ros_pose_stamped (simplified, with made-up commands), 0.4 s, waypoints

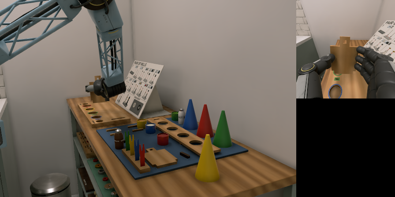R 750 212 165, 41 89 -18, 91 -42 -4, 61, tips 0 -44 176, 30 40 178, 0 40 178, -30 41 178. Base. Camera -74 -921 411, 70 68 -22, 69 -72 -4
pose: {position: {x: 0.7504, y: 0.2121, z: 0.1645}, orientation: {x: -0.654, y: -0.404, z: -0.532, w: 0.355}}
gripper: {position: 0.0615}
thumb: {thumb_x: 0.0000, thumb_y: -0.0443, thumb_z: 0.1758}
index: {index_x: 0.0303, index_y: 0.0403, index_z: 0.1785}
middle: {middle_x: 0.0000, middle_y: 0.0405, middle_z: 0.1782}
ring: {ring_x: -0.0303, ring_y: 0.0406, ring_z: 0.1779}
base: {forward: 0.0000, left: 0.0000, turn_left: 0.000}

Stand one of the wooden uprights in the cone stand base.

pose: {position: {x: 0.8381, y: 0.3442, z: 0.1597}, orientation: {x: -0.586, y: -0.378, z: -0.606, w: 0.383}}
gripper: {position: 0.0468}
thumb: {thumb_x: 0.0000, thumb_y: -0.0201, thumb_z: 0.1706}
index: {index_x: 0.0303, index_y: 0.0268, index_z: 0.1761}
middle: {middle_x: 0.0000, middle_y: 0.0279, middle_z: 0.1759}
ring: {ring_x: -0.0303, ring_y: 0.0284, ring_z: 0.1757}
base: {forward: -0.0001, left: 0.0000, turn_left: 0.000}
